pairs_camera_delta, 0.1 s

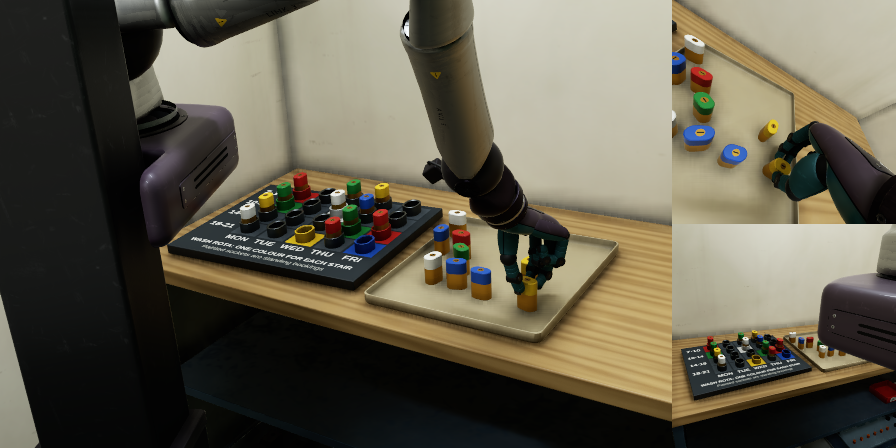R 267 80 1255, 9 92 39, 80 -30 53, 14, tips 15 31 124, 23 61 125, 6 61 125, -10 40 61, -21 39 55. Camera 629, -9 -92 -39

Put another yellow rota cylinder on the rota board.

position x=-4 y=-29 z=-10 rotation rx=+0.0 ry=+0.5 rz=+0.2 grip=-14 thumb thumb_x=+1 thumb_y=+14 thumb_z=-4 index index_x=-1 index_y=-8 index_z=-3 middle middle_x=-1 middle_y=-7 middle_z=-3 ring ring_x=+0 ring_y=+0 ring_z=-3 little little_x=+0 little_y=+0 little_z=-1
